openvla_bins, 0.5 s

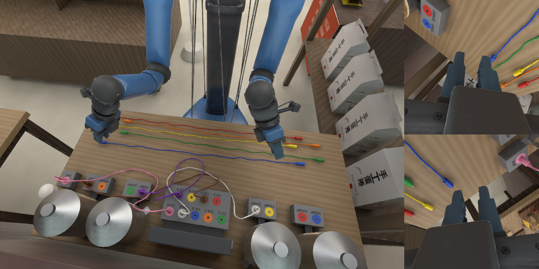R -350 6 663, -44 56 70, -40 57 -71, 20. L 247 58 625, 42 74 52, -5 -56 83, 20. Base. Camera 1541, -2 -48 -88

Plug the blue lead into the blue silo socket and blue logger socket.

94 118 162 185 94 124 55 190 128 145 174 177 110 55 128 128 128
